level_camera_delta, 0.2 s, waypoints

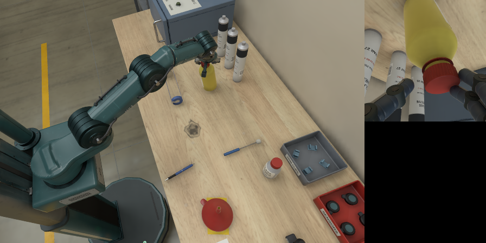R 56 715 735, 10 86 51, -98 -1 20, 41, tips 0 -19 122, 10 41 123, -10 32 122. Camera 1784, -7 85 52, 100 8 0

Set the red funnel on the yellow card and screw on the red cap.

R500509501499500500495t500506500i500499500m500502501
